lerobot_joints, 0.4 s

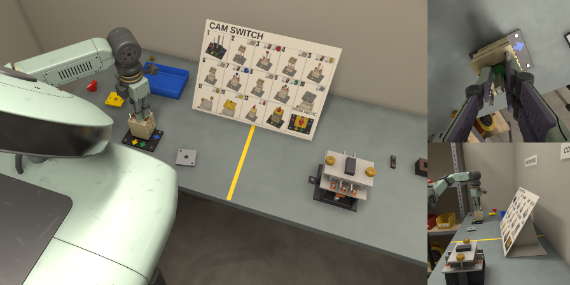R joints -87 109 72 126 64 92 -17, 563 112 111, 1 0 -100, -44 -90 0, 16. Torso joints 580. Base. Camera -18 -299 885, 57 17 -80, 32 -95 2
{"j1.pos": -86.9, "j2.pos": 109.1, "j3.pos": 71.9, "j4.pos": 126.5, "j5.pos": 64.3, "j6.pos": 92.2, "j7.pos": -17.1, "grip.pos": 14, "t1.pos": 579.8, "forward.pos": 0.0, "left.pos": 0.0, "turn_left.pos": 0.0}

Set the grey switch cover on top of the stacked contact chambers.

{"j1.pos": -87.0, "j2.pos": 109.3, "j3.pos": 71.5, "j4.pos": 126.1, "j5.pos": 63.9, "j6.pos": 92.5, "j7.pos": -17.0, "grip.pos": 26, "t1.pos": 579.9, "forward.pos": 0.0, "left.pos": 0.0, "turn_left.pos": 0.0}
